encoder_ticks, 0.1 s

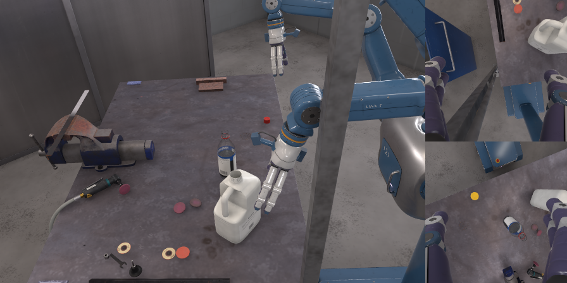R joints 166 31 66 -17 -107 -83, 463 -416 1320, -14 25 -96, 31 93 19, 126, tips 0 -75 146, 12 74 147, -12 74 147. L joints 172 0 83 0 -68 77, 573 225 1338, 34 0 -94, -21 -97 -8, 126, tips 0 75 145, 12 -74 147, -12 -74 147. Torso joints 767. Camera 637 849 1970, 7 -78 -62, -100 -3 -8
3937,2403,2795,1849,830,1108,126,0,-75,146,12,74,147,-12,74,147,4003,2048,2992,2048,1275,2923,126,0,75,145,12,-74,147,-12,-74,147,767

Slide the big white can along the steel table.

3904,2425,2844,1918,899,1211,126,0,-75,146,12,74,147,-12,74,147,4002,2048,2991,2048,1275,2923,126,0,75,145,12,-74,147,-12,-74,147,767
